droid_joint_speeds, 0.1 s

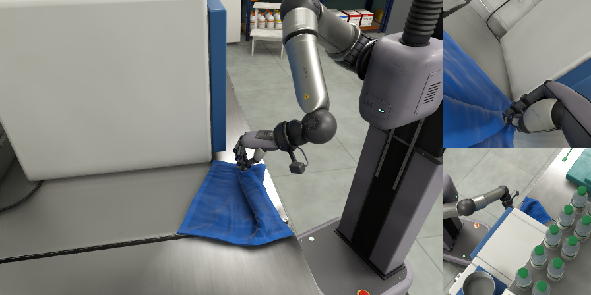R joints 125 -1 50 96 -97 -90 135, 523 -13 939, 22 -25 -94, 62 -71 33, 0, tips 13 34 105, 17 44 106, 2 44 105, -11 39 102. Torso joints 712. Camera 846 498 1437, -37 -71 -60, -88 47 0

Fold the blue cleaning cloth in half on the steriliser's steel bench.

[0.22, 0.06, 0.31, -0.03, 0.24, -0.03, -0.30, 1.00, 0.000, 0.000, 0.000, 0.000, 0.000, 0.000, 0.000, 0.000, 0.000, 0.000, 0.000, 0.000, -0.002]
